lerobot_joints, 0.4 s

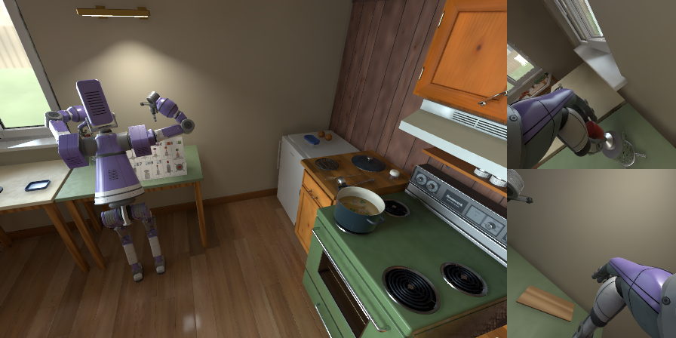R joints 145 87 -64 132 95 -96 45, 359 -307 383, 17 0 -98, 98 0 17, 96, tips 15 -12 123, 21 106 124, 4 106 125, -13 107 122. L joints 139 26 -113 82 84 -105 128, 578 205 217, 0 0 -100, -17 -98 0, 32, tips 15 -23 124, 24 -70 125, 7 -70 125, -10 -40 66. Torso joints 427. Base. Camera -1569 -266 1039, 77 -35 -53, -41 -91 2
{"right_j1.pos": 144.9, "right_j2.pos": 87.4, "right_j3.pos": -63.6, "right_j4.pos": 132.1, "right_j5.pos": 94.8, "right_j6.pos": -96.3, "right_j7.pos": 44.6, "right_grip.pos": 100, "right_thumb_x.pos": 14.9, "right_thumb_y.pos": -12.0, "right_thumb_z.pos": 123.1, "right_index_x.pos": 21.1, "right_index_y.pos": 105.6, "right_index_z.pos": 124.2, "right_middle_x.pos": 4.0, "right_middle_y.pos": 106.3, "right_middle_z.pos": 125.3, "right_ring_x.pos": -12.5, "right_ring_y.pos": 106.7, "right_ring_z.pos": 121.6, "left_j1.pos": 139.2, "left_j2.pos": 26.1, "left_j3.pos": -112.7, "left_j4.pos": 81.6, "left_j5.pos": 83.5, "left_j6.pos": -105.4, "left_j7.pos": 127.8, "left_grip.pos": 33, "left_thumb_x.pos": 15.2, "left_thumb_y.pos": -23.0, "left_thumb_z.pos": 124.2, "left_index_x.pos": 24.1, "left_index_y.pos": -70.0, "left_index_z.pos": 125.2, "left_middle_x.pos": 6.6, "left_middle_y.pos": -69.6, "left_middle_z.pos": 125.3, "left_ring_x.pos": -9.7, "left_ring_y.pos": -40.1, "left_ring_z.pos": 65.7, "t1.pos": 426.6, "forward.pos": 0.0, "left.pos": 0.0, "turn_left.pos": 0.0}

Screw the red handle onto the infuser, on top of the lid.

{"right_j1.pos": 144.8, "right_j2.pos": 87.4, "right_j3.pos": -63.6, "right_j4.pos": 132.1, "right_j5.pos": 94.8, "right_j6.pos": -96.3, "right_j7.pos": 44.6, "right_grip.pos": 100, "right_thumb_x.pos": 14.9, "right_thumb_y.pos": -12.0, "right_thumb_z.pos": 123.1, "right_index_x.pos": 21.1, "right_index_y.pos": 105.6, "right_index_z.pos": 124.2, "right_middle_x.pos": 4.0, "right_middle_y.pos": 106.3, "right_middle_z.pos": 125.3, "right_ring_x.pos": -12.5, "right_ring_y.pos": 106.7, "right_ring_z.pos": 121.6, "left_j1.pos": 139.2, "left_j2.pos": 26.1, "left_j3.pos": -112.7, "left_j4.pos": 81.5, "left_j5.pos": 83.5, "left_j6.pos": -105.4, "left_j7.pos": 127.8, "left_grip.pos": 11, "left_thumb_x.pos": 15.3, "left_thumb_y.pos": -23.8, "left_thumb_z.pos": 124.3, "left_index_x.pos": 24.2, "left_index_y.pos": -61.2, "left_index_z.pos": 125.2, "left_middle_x.pos": 6.6, "left_middle_y.pos": -65.6, "left_middle_z.pos": 125.4, "left_ring_x.pos": -9.8, "left_ring_y.pos": -40.7, "left_ring_z.pos": 65.1, "t1.pos": 426.6, "forward.pos": 0.0, "left.pos": 0.0, "turn_left.pos": 0.0}
